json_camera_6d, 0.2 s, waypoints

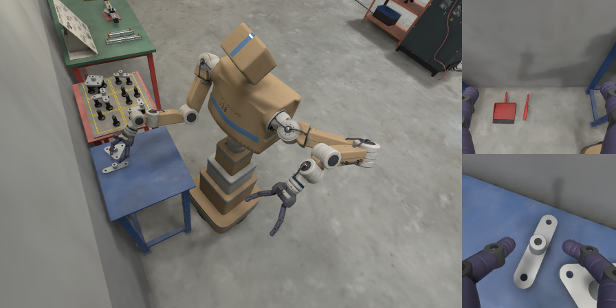R -595 14 1223, -55 81 19, -76 -58 28, 50, tips 0 -34 146, 0 33 146. L 105 219 846, -70 68 19, -54 -69 48, 126, tips 0 75 146, 0 -74 147. Base. Camera 1171, 12 -56 -82
{"right": {"position": [-0.595, 0.014, 1.223], "rotation": [-0.337, -0.005, -0.942, -0.763, -0.584, 0.276], "gripper": 0.050, "thumb": [0.000, -0.034, 0.146], "index": [0.000, 0.033, 0.146]}, "left": {"position": [0.105, 0.219, 0.846], "rotation": [-0.459, -0.234, -0.857, -0.542, -0.691, 0.479], "gripper": 0.126, "thumb": [0.000, 0.075, 0.146], "index": [0.000, -0.074, 0.147]}, "base": [0.000, 0.000, 0.000]}

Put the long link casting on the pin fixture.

{"right": {"position": [-0.596, 0.024, 1.233], "rotation": [-0.329, 0.001, -0.944, -0.771, -0.578, 0.268], "gripper": 0.051, "thumb": [0.000, -0.034, 0.146], "index": [0.000, 0.033, 0.146]}, "left": {"position": [0.105, 0.219, 0.846], "rotation": [-0.459, -0.234, -0.857, -0.541, -0.691, 0.479], "gripper": 0.126, "thumb": [0.000, 0.075, 0.146], "index": [0.000, -0.074, 0.147]}, "base": [0.000, 0.000, 0.000]}
